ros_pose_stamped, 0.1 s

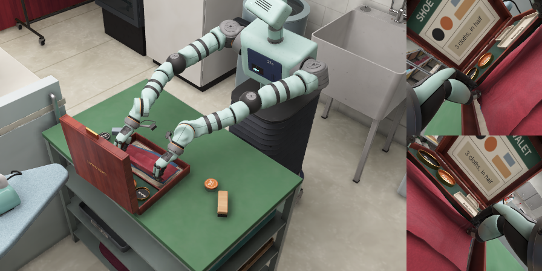R 804 -176 839, 24 2 -97, 97 8 24, 2, tips 14 37 103, 18 50 105, 4 53 104. L 784 29 839, 23 2 -97, -97 -8 -23, 0, tips 15 -40 102, 17 -52 105, 4 -45 104. Base. Camera 1533 911 2100, -55 -49 -67, -69 72 4
right_pose: {position: {x: 0.8042, y: -0.1763, z: 0.8388}, orientation: {x: 0.671, y: 0.732, z: 0.088, w: 0.083}}
right_gripper: {position: 0.0017}
right_thumb: {thumb_x: 0.0137, thumb_y: 0.0369, thumb_z: 0.1025}
right_index: {index_x: 0.0183, index_y: 0.0496, index_z: 0.1054}
right_middle: {middle_x: 0.0036, middle_y: 0.0529, middle_z: 0.1039}
left_pose: {position: {x: 0.7843, y: 0.0295, z: 0.8394}, orientation: {x: -0.731, y: 0.673, z: -0.079, w: 0.086}}
left_gripper: {position: 0.0000}
left_thumb: {thumb_x: 0.0149, thumb_y: -0.0405, thumb_z: 0.1020}
left_index: {index_x: 0.0174, index_y: -0.0516, index_z: 0.1052}
left_middle: {middle_x: 0.0036, middle_y: -0.0447, middle_z: 0.1045}
base: {forward: 0.0000, left: 0.0000, turn_left: 0.000}

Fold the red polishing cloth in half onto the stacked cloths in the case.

right_pose: {position: {x: 0.8048, y: -0.1757, z: 0.8385}, orientation: {x: 0.671, y: 0.731, z: 0.093, w: 0.082}}
right_gripper: {position: 0.0000}
right_thumb: {thumb_x: 0.0143, thumb_y: 0.0468, thumb_z: 0.0984}
right_index: {index_x: 0.0172, index_y: 0.0392, index_z: 0.1011}
right_middle: {middle_x: 0.0036, middle_y: 0.0510, middle_z: 0.1032}
left_pose: {position: {x: 0.7843, y: 0.0298, z: 0.8391}, orientation: {x: -0.731, y: 0.673, z: -0.080, w: 0.086}}
left_thumb: {thumb_x: 0.0149, thumb_y: -0.0495, thumb_z: 0.0980}
left_index: {index_x: 0.0167, index_y: -0.0418, index_z: 0.1020}
left_middle: {middle_x: 0.0040, middle_y: -0.0408, middle_z: 0.1024}
base: {forward: -0.0001, left: 0.0000, turn_left: 0.000}
